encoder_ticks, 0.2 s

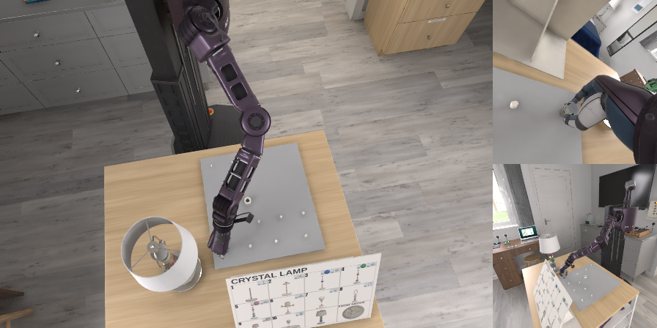R joints 55 36 127 62 -55 -30 -23, 189 -688 40, 0 1 -100, -16 -99 -1, 12, tips 13 22 104, 13 56 105, 5 37 60, -8 33 54, -18 33 49. Torso joints 723. Base. Camera 324 -924 1248, -8 42 -91, 99 12 -3
2670,2459,3498,2752,1419,1707,1785,12,13,22,104,13,56,105,5,37,60,-8,33,54,-18,33,49,723,0,0,2048

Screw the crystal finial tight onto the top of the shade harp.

2683,2456,3486,2773,1426,1695,1772,0,14,38,99,15,40,99,5,37,58,-8,33,52,-17,33,48,723,0,0,2048
